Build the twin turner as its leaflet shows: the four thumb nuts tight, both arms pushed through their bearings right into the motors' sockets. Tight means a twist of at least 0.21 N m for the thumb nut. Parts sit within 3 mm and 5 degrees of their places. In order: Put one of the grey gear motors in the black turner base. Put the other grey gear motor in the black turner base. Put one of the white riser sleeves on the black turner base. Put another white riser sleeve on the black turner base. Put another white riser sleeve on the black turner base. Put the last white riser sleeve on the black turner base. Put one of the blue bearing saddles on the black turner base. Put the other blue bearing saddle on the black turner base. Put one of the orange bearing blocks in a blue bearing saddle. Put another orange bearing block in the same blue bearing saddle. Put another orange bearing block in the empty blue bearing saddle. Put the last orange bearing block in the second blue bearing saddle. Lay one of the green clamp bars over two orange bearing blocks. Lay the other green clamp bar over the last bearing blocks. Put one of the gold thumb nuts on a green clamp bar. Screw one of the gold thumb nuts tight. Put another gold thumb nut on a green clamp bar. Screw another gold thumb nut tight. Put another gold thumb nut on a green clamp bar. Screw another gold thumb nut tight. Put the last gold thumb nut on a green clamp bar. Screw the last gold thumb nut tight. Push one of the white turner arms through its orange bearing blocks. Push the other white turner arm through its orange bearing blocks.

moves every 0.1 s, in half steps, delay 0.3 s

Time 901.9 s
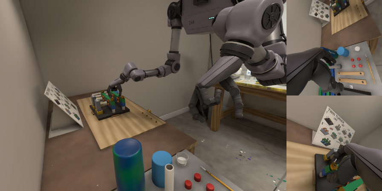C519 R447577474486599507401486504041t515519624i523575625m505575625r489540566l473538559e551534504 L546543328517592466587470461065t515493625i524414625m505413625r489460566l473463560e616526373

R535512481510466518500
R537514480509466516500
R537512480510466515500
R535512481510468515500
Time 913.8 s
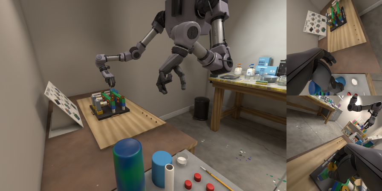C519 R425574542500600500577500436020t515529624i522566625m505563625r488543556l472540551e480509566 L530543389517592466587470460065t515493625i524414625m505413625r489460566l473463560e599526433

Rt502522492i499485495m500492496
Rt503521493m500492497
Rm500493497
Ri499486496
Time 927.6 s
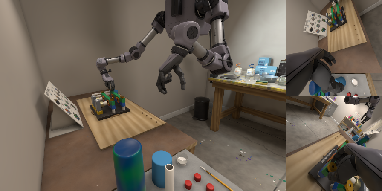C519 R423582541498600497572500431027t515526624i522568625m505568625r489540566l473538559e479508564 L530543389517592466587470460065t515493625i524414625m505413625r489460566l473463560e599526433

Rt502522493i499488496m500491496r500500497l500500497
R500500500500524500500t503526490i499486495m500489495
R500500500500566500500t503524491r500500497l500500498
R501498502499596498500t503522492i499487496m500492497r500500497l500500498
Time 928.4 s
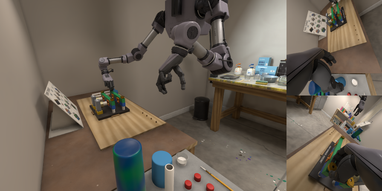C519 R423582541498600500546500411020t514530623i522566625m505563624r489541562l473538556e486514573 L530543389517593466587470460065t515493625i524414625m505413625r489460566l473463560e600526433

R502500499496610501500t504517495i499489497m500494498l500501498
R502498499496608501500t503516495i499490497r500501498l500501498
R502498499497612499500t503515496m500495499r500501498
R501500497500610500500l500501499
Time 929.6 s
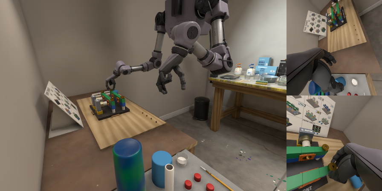C519 R424582541499600497405500532020t515529624i522566626m505563625r488543556l472540551e524532566 L530543389517592466587470460065t515493625i524414625m505413625r489460566l473463560e599526433

R498498497501610497500t503513497
R499498498501596497500t501507499i500496499m500499500
R499498498501568497500t500501500i500500501m500499500
R497498499501538497500t500499500i500501500m500501500
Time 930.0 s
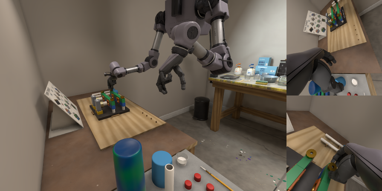C519 R424582541498600497447501585021t515529624i522566626m505563625r488543556l472540551e512528549 L530543389517592466587470460065t515493625i524414625m505413625r489460566l473463560e599526433

hold
R498500501500478500500t501499499i500501499
R500502500501434502500i500501500m500501500
R503502501501404502500t501496500i500504500m500503500
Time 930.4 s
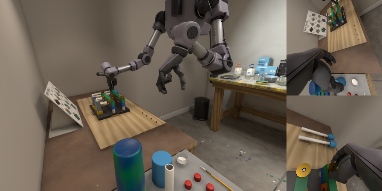C519 R424582541499600498506502600023t514527624i522567626m505564625r488543556l472540551e500521542 L530543389517592466587470460065t515493625i524414625m505413625r489460566l473463560e599526433

R500500500501392502500m500504499
R498500501502390503500t500498500
R501500502501392504500m500502500r500499503l500499503
R501500502499392503500r500498506l501498505
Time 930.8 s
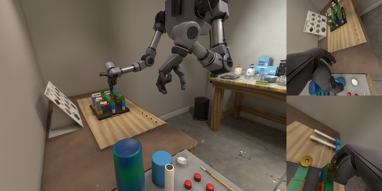C519 R424582541499600498477502597026t515526624i522568626m505566625r488543556l472540551e509526547 L530543389517592466587470460065t515493625i524414625m505413625r489460566l473463560e599526433

R498500501499392503500i500499500m500501501r500498508l501498505
R498500501499390503500t500500501r500499506l500499505
R501498502499394503500r500499504
R498498501499394503500
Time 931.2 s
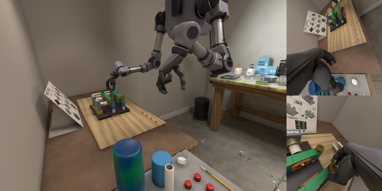C519 R424582541500600499410500544032t515524624i523571626m505570625r488542559l473539554e522532562 L530543389517593466587470460065t515493625i524414625m505413625r489460566l473463560e600526433

R498500501498390501500l500500501
R498500501498390501500r500500501
R497498499498392501500
R497496499499392498500
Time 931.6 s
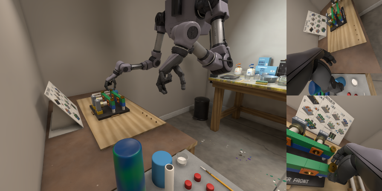C519 R424582541499600500406499467032t515523625i523570626m505570625r489540565l473538559e522530580 L530543389517593466587470460065t515493625i524414625m505413625r489460566l473463560e600526433

R497496499499392498500
R497496499499390498500
R499498498500390500500
R501498497500392500500
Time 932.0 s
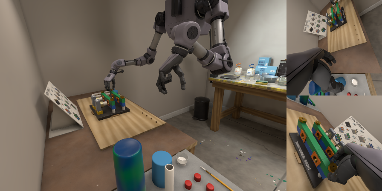C519 R424582541498600500457499410032t515524625i523570626m505570625r489540566l473538559e508523590 L530543389517592466587470460065t515493625i524414625m505413625r489460566l473463560e600526433

R501498497502390499500
R501496497501406497500t500505500i500495500m500497500
R502494496501432497500t500506500i499494500m500495500
R504498499503462498500t500506500i499494500m500495500
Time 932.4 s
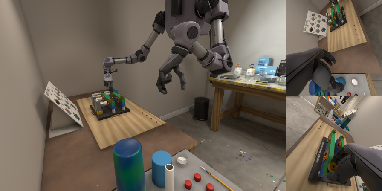C519 R423582541497600499525500403032t515524625i523570626m505570625r489540566l473538559e490516578 L530543389517592466587470460065t515493625i524414625m505413625r489460566l473463560e599526433

R503498501503484498500t500501499i500497499m500499500
Rt501509497i500495498m500498499r500500499l500500499
Rt502517495i499491497m500495497r500500497l500500497
Rt502520494i499489497m500493497
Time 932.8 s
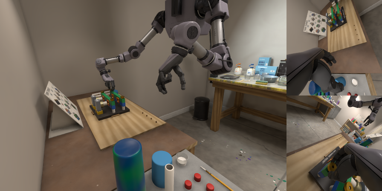C519 R423582541498600497575500433024t515527625i522567626m505567625r489540566l473538559e478507562 L530543389517592466587470460065t515493625i524414625m505413625r489460566l473463560e599526433

Rt503523492i499487496m500492497r500500497l500500498
R502500499500506500500r500500497l500500498
R500500500500544500500t503519494i499489497m500495498l500500498
R500500500499584498500t503520494i499488497m500495498r500500497l500500498
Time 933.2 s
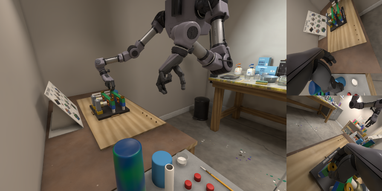C519 R423582541498600498577500436021t515529624i522566625m505564624r489540563l473538557e477506561 L530543389517592466587470460065t515493625i524414625m505413625r489460566l473463560e599526433

R501500502498606497500t503519494l500501498
R501500502496610498500t503518495i499489497m500496499r500501497l500501498
R502500499497610499500t503516495l500501498
R502500499497612499500t503515495m500497499r500501498
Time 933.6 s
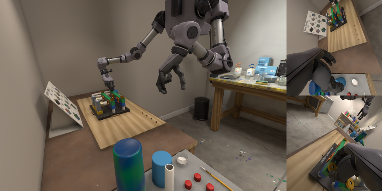C519 R423582541498600499555500417020t514530624i522566625m505564624r489540560l473538554e484512570 L530543389517593466587470460065t515493625i524414625m505413625r489460566l473463560e600526433

R502500499496610501500t503515496i499490497r500501499l500501499
R502500499496610501500t503514496r500501499l500501499
R502500499497610499500r500501499
R501500497498610501500
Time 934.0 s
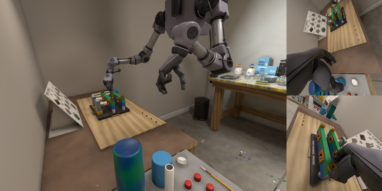C519 R423582541499600500489500401020t514530624i522566626m505564624r488541557l473539552e502521588 L530543389517593466587470460065t515493625i524414625m505413625r489460566l473463560e600526433

R501500497498612501500
R501498497500612500500
R499498498500608500500t504515495r500501500l500501500
R499500498500610500500
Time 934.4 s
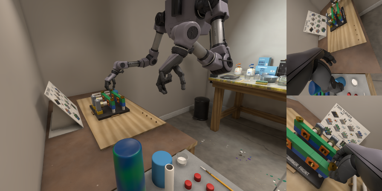C519 R424582541500600498422499437020t514530624i522566625m505564624r488542556l472540551e519528586 L530543389517593466587470460065t515493625i524414625m505413625r489460566l473463560e600526433

R499498498502608499500
R498498497502612499500t504517495i499489497
R498498497502610499500t504519495m500496499
R498498497502610499500t504519494
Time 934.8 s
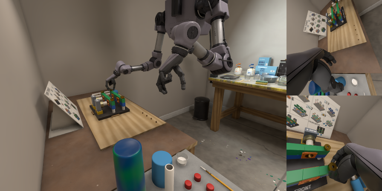C519 R424582541500600497401500512020t514529624i522566625m505564624r488543556l472540551e524532568 L530543389517592466587470460065t515493625i524414625m505413625r489460566l473463560e599526433

R499498498501612497500
R497498499501606497500t503514496i499491498m500497499
R497498499501580497500t501505499i500497499m500499500
R498496501502554499500t500499500i500501500m500501500
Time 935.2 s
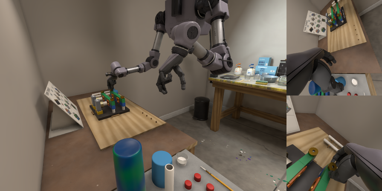C519 R424582541499600497447501585020t515530624i522566625m505564624r488543556l472541551e514529551 L530543389517592466587470460065t515493625i524414625m505413625r489460566l473463560e599526433

R498498501502526499500
R498500501500502500500t501500500i500501500m500501500
R498502501500458500500t501500500i500501500m500501500
R501502502500418500500t501498500i500503500m500503500
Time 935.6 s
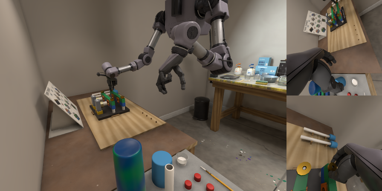C519 R424582541498600498503502600022t514528624i522567626m505564624r488543556l472541551e501521542 L530543389517592466587470460065t515493625i524414625m505413625r489460566l473463560e599526433

R501502502501398502500t500497500m500504500
R500500500502394503500
R500498500502392503500m500500499
R501500502499392503500t500499500m500499500r500499502l500499502
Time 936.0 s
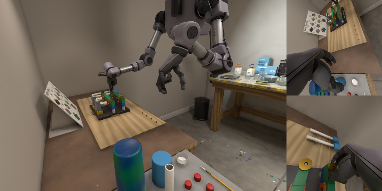C519 R424582541499600498487502599025t515527624i522568626m505566624r488543556l472541551e506525546 L530543389517592466587470460065t515493625i524414625m505413625r489460566l473463560e599526433

R499500503499394503500m500500501r500499505l500499504
R498500501501392504500m500501501r500499505l500499504
R500498500499394503500r500499505l500499504
R500498500499392503500m500501500r500499505l500499504
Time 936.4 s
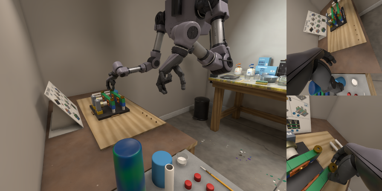C519 R424582541500600498416501555030t514524624i523571626m505569624r488543556l472540551e521532559 L530543389517593466587470460065t515493625i524414625m505413625r489460566l473463560e600526433

R498498501499394503500r500499504l500499503
R498500501498394501500r500499503l500499502
R498498501498392501500
R497496499498392501500l500499501
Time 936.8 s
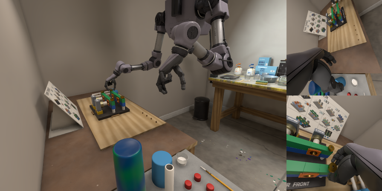C519 R424582541499600499402499480031t514524624i523571626m505570625r489541563l473539557e523531577 L530543389517593466587470460065t515493625i524414625m505413625r489460566l473463560e600526433

R499498498498394501500
R499498498498392501500
R497496499500392500500
R499496498499392498500
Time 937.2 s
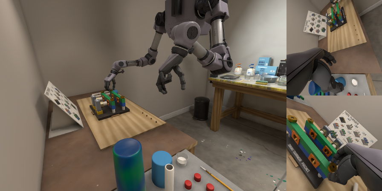C519 R424582541498600500443499418032t514524624i523571626m505570625r489540566l473538559e512525590 L530543389517592466587470460065t515493625i524414625m505413625r489460566l473463560e600526433

R498498497501392497500
R501498497502400499500t501502500i500497500m500499501
R501496494502422499500t501505500i499494500m500496501
R503496498502446499500m500495500
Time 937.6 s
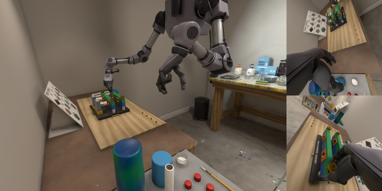C519 R423582541497600499517499401032t514524624i523571626m505570625r489540566l473537560e494518582 L530543389517592466587470460065t515493625i524414625m505413625r489460566l473463560e599526433

R502498499502472499500t500504500i500495500m500494500
Rt501510497i500494498m500495498r500500499l500500499
Rt502521493i499489496m500492496r500500497l500500497
Rt502524492i499487496m500492496
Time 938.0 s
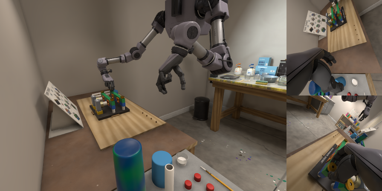C519 R423582541498600498568500426025t515527625i522567626m505567626r489540566l473537560e481510565 L530543389517592466587470460065t515493625i524414625m505413625r489460566l473463560e599526433

R500498500500508500500t502517495i499490497m500495498r500500497l500500497
R500500500499544498500t502514496i499492498m500497499r500500497l500500498
R500500500499582498500t502512497i499493498m500498499l500500498
R501498502499600498500r500500497l500500498
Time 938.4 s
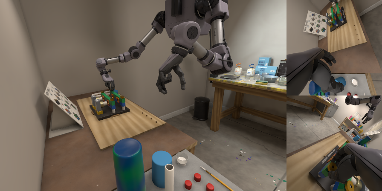C519 R423582541498600498571500429020t515529624i522566625m505563624r489540564l473537557e479508564 L530543389517592466587470460065t515493625i524414625m505413625r489460566l473463560e599526433

R501500502496604498500t502513496i499491497m500496498l500501498
R502500499496608498500t502515495r500501497l500501498
R502498499497606499500i499490497m500495498l500501498
R502498499497608499500t503517495r500501498
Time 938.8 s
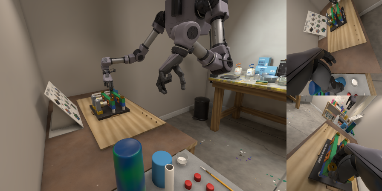C519 R423582541499600500530500404021t515529624i522566625m505564624r489540560l473537554e490516578 L530543389517593466587470460065t515493625i524414625m505413625r489460566l473463560e600526433

R502498499496608501500t504519494i499488497m500493498r500501498l500501499
R502498499498610501500t504520494
R501498497498608501500t504521493i499486496m500492497r500501499l500501499
R501498497498608501500t504519494l500501499
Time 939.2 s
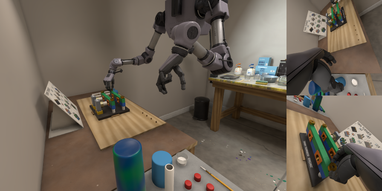C519 R424582541500600499455499411020t514529624i522566625m505564624r488541557l473538552e508523590 L530543389517593466587470460065t515493625i524414625m505413625r489460566l473463560e600526433

R501498497500608500500t504518494i499487496m500493497r500501500
R501498497502608499500t504517495i499488497m500494498
R499498498502608499500t504516496
R498498497500608500500i499489497m500495499
